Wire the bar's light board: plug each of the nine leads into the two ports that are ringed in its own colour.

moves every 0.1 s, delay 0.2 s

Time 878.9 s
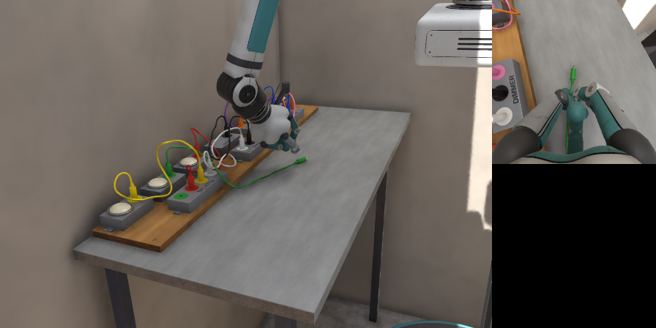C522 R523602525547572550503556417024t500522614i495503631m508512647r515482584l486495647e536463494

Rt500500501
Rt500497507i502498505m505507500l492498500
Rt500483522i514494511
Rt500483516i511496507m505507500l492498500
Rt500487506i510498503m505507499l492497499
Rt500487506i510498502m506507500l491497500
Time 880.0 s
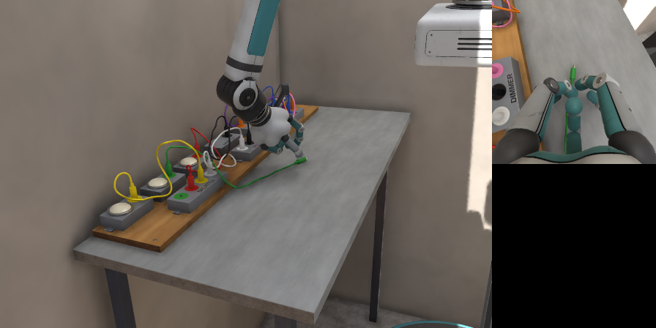C522 R523603525547572551504556417023t500495635i517494643m519527647r512483593l469490647e535464493

Rt500479509
hold
hold
Rt500507500
Rt500511503
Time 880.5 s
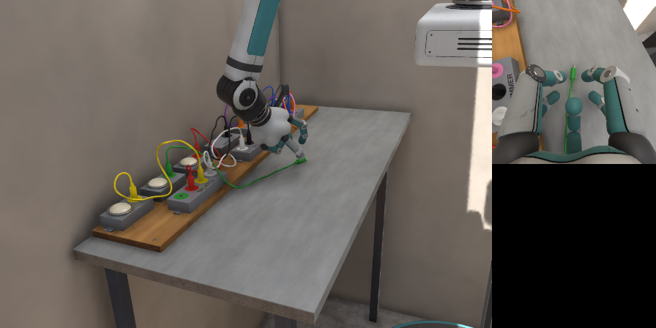C522 R523603525547572551504556417044t500466646i532490646m521528646r512483593l467489647e535464493

Rt500519496
Rt500528485
Rt500530479
Rt500524481
Rt500519484
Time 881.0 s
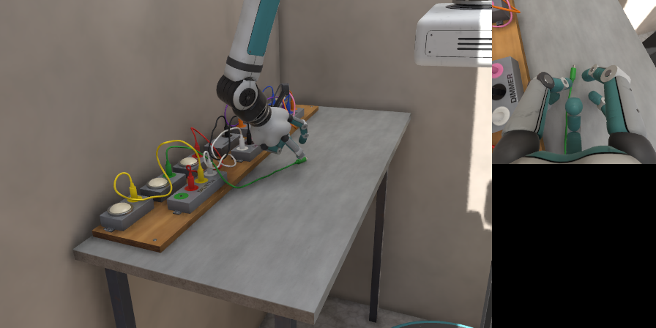C522 R523603525547572551504556417029t500487642i533489646m521528646r512483593l467489647e535464493

Rt500516485
Rt500516484
Rt500516483
Rt500516481
Rt500516480
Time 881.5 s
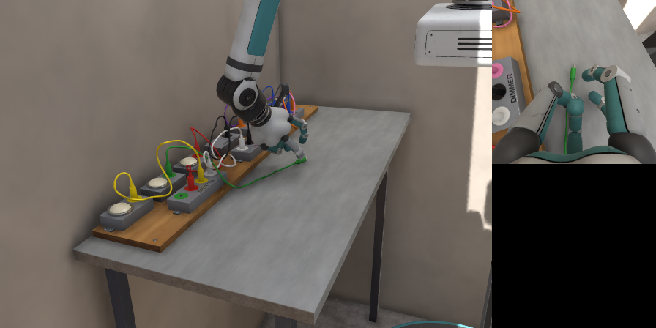C522 R523603525547572551504556417028t500511626i533489646m521528646r513485592l467489647e535464493

Rt500502503i492503502m494492501l509503501
Rt500511487i492503501m495493501l508503501
Rt500515474i483505493m495493501l508503501
Ri483505492m495493500l509503499
Rt500511478i484505491m494492499l510503498
Ri485505490m495493499l508502499
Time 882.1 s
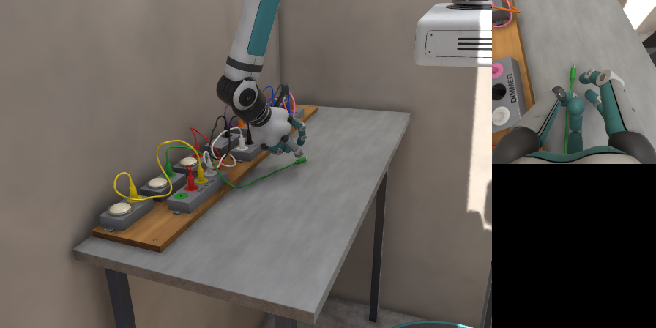C522 R523603525547572551504556417026t500517622i523492646m516522648r513485594l474492648e535464493

Ri486505489
Ri487505489
Ri488504488
Ri488504487
Ri488503487
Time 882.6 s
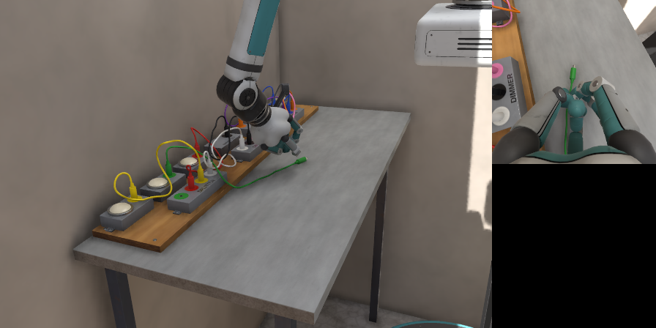C522 R523603525547572551504556417020t500518616i502500632m510514647r514486591l484495647e535464493

Ri488503487
Ri488503487
Ri488503487
R502501502500501500500i488503487
R504504504500502500500
R507510509500504501500
R510515512500506501500
R510519512500506500500
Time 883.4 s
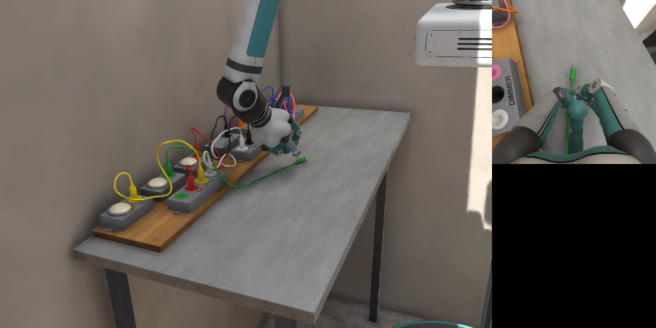C522 R524604526548572550502556417021t500519615i500502630m510513647r514486590l484495647e535465494

R508520510500504499500
R505516506
R503511502
R501507500
R502506500i488502487m498502501l498503501
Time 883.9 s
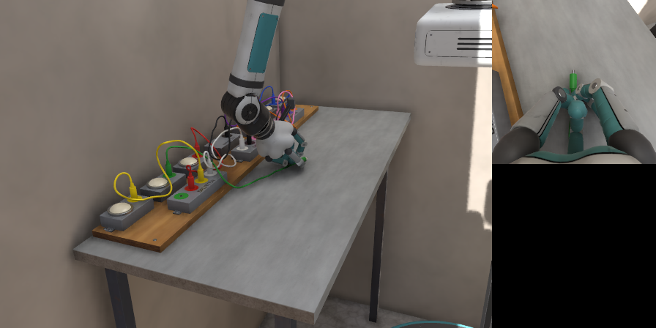C522 R527613530552572546496556417021t500519615i499502629m510513647r514486589l485494647e533473499

R502505501m496506501l495506501
Rm494510502l491510501
Rm493514503l489510502
Rm495516504l487510503
Rt500505495i491501496m487499499l505513499
Ri489502492m485491491l512512492
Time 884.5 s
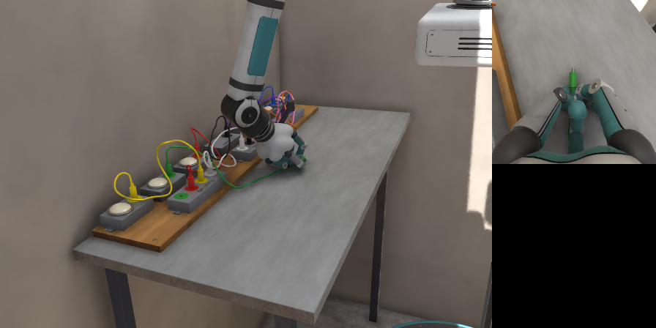C522 R527614530552571546497556417020t500519614i499502630m511509645r514486589l487492645e532475499

Rt500505496i489502491
Ri488502488m491498495l504508495
Rm491500497l502509497
Rm492501498l501509498
Rt500505493m493502499l500508499
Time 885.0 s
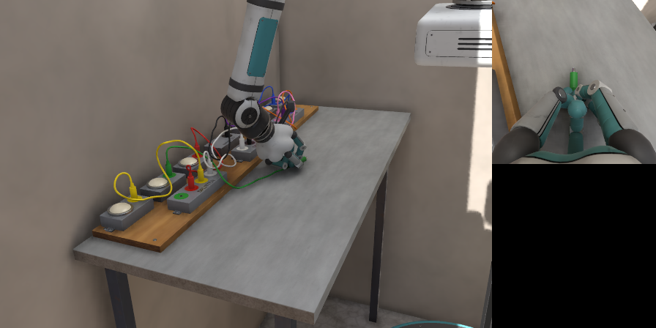C522 R527615530552572546497556417015t500519618i498502631m506505643r514485590l492494643e532475499

hold
hold
hold
R502499500
R502494500
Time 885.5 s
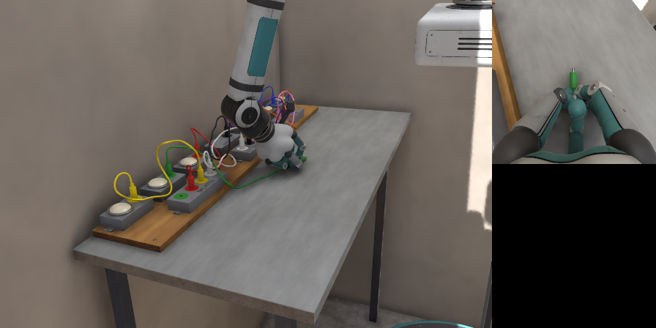C522 R527615530552572546497556417016t500519617i498503631m506505643r514485591l492495643e532475499

R500482498499500502500t500505494i488502488m492500498l502508498
R498468495499501504500m492495495l507506496
R493456489495505510500m493492494l510505494
R489451483491510516500t500505493m492491493l511505493
R485455480488515520500m491491493l511506493
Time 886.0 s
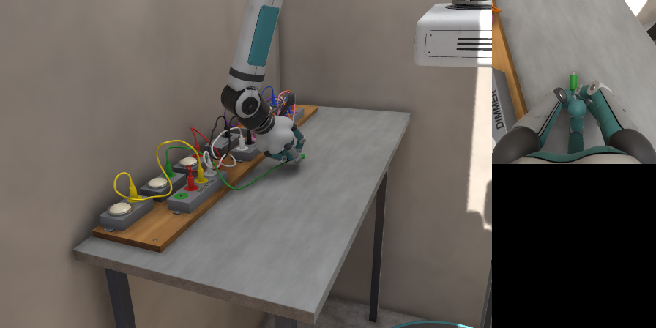C522 R526608529550574545495555417017t500519617i498503632m503510645r514485591l488499645e534467498

R484463479486518522500m490491492l512507493
R484471478486520523500l512507492
R483475477487521523500
R482478475488521523500
R481480473489521524500
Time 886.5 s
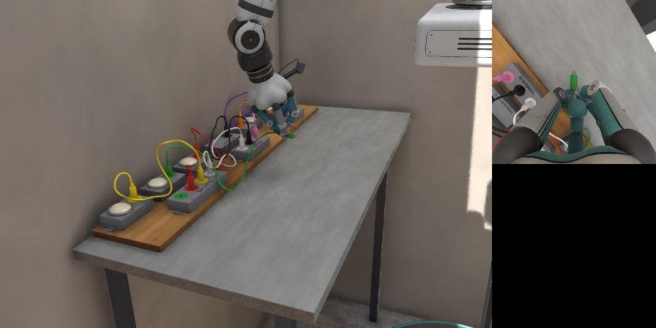C522 R518588518528594518456529415017t500519617i498503631m503509645r514485591l489499645e550439501

R480482472490521524500
R479484471492520524500
R481488475495517519500
R485492480498513515500
R486494483499510512500
